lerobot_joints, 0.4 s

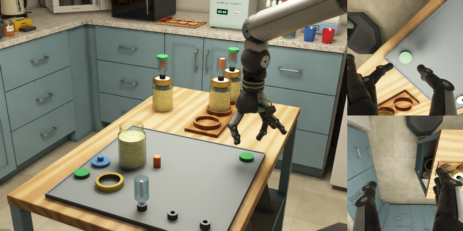R joints -37 135 38 111 -69 29 55, 492 -321 333, 0 0 -100, 0 100 0, 126, tips 0 -75 145, 23 74 147, 0 74 147, -23 74 147. L joints 97 66 -122 103 -64 -3 -14, 455 413 82, -1 0 -100, 76 65 -1, 53, tips 0 37 145, 23 -102 129, 0 -34 146, -23 -100 131. Torso joints 841. Base. Camera 313 1489 615, 30 -87 -40, -94 -33 1
{"right_j1.pos": -36.5, "right_j2.pos": 134.6, "right_j3.pos": 38.0, "right_j4.pos": 111.3, "right_j5.pos": -69.0, "right_j6.pos": 28.9, "right_j7.pos": 54.6, "right_grip.pos": 100, "right_thumb_x.pos": 0.0, "right_thumb_y.pos": -75.3, "right_thumb_z.pos": 145.1, "right_index_x.pos": 23.0, "right_index_y.pos": 73.6, "right_index_z.pos": 146.7, "right_middle_x.pos": 0.0, "right_middle_y.pos": 73.6, "right_middle_z.pos": 146.7, "right_ring_x.pos": -23.0, "right_ring_y.pos": 73.6, "right_ring_z.pos": 146.7, "left_j1.pos": 96.9, "left_j2.pos": 66.0, "left_j3.pos": -122.2, "left_j4.pos": 103.1, "left_j5.pos": -64.3, "left_j6.pos": -2.7, "left_j7.pos": -14.1, "left_grip.pos": 42, "left_thumb_x.pos": 0.0, "left_thumb_y.pos": 36.5, "left_thumb_z.pos": 145.1, "left_index_x.pos": 23.0, "left_index_y.pos": -102.4, "left_index_z.pos": 129.0, "left_middle_x.pos": 0.0, "left_middle_y.pos": -34.4, "left_middle_z.pos": 146.4, "left_ring_x.pos": -23.0, "left_ring_y.pos": -100.0, "left_ring_z.pos": 131.5, "t1.pos": 840.5, "forward.pos": 0.0, "left.pos": 0.0, "turn_left.pos": 0.0}

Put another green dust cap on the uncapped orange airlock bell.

{"right_j1.pos": -36.5, "right_j2.pos": 134.6, "right_j3.pos": 38.0, "right_j4.pos": 111.3, "right_j5.pos": -69.0, "right_j6.pos": 28.9, "right_j7.pos": 54.7, "right_grip.pos": 100, "right_thumb_x.pos": 0.0, "right_thumb_y.pos": -75.3, "right_thumb_z.pos": 145.1, "right_index_x.pos": 23.0, "right_index_y.pos": 73.6, "right_index_z.pos": 146.8, "right_middle_x.pos": 0.0, "right_middle_y.pos": 73.6, "right_middle_z.pos": 146.8, "right_ring_x.pos": -23.0, "right_ring_y.pos": 73.6, "right_ring_z.pos": 146.8, "left_j1.pos": 92.4, "left_j2.pos": 64.6, "left_j3.pos": -122.6, "left_j4.pos": 100.2, "left_j5.pos": -59.9, "left_j6.pos": -3.9, "left_j7.pos": -13.6, "left_grip.pos": 42, "left_thumb_x.pos": 0.0, "left_thumb_y.pos": 36.9, "left_thumb_z.pos": 145.1, "left_index_x.pos": 23.0, "left_index_y.pos": -102.0, "left_index_z.pos": 129.4, "left_middle_x.pos": 0.0, "left_middle_y.pos": -34.7, "left_middle_z.pos": 146.4, "left_ring_x.pos": -23.0, "left_ring_y.pos": -103.1, "left_ring_z.pos": 128.9, "t1.pos": 840.6, "forward.pos": 0.0, "left.pos": 0.0, "turn_left.pos": 0.0}
